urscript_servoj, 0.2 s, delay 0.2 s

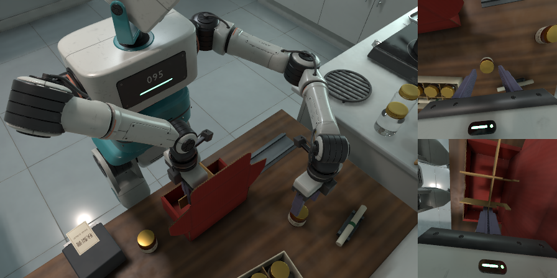R joints 132 9 -132 120 -66 46 -3, 355 -56 110, 8 0 -100, 100 0 8, 2. L joints 83 28 -80 70 -98 94 -139, 569 185 105, 0 0 -100, 0 100 0, 65. Torso joints 349. Base. Camera 731 -290 928, -49 39 -78, 63 78 0
servoj([2.2979, 0.1579, -2.3011, 2.0933, -1.1606, 0.8022, -0.0556]) # right
rq_move(251) # right
servoj([1.4513, 0.4861, -1.3939, 1.2268, -1.7122, 1.6470, -2.4202]) # left
rq_move(125) # left
set_torso([0.349])
set_base([0.000, 0.000, 0.0000])

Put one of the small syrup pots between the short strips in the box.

servoj([2.2393, 0.1173, -2.3445, 2.0806, -1.2383, 0.7473, 0.0087]) # right
rq_move(255) # right
servoj([1.4110, 0.4819, -1.4095, 1.2194, -1.7337, 1.6015, -2.4229]) # left
set_base([0.000, 0.000, 0.0003])
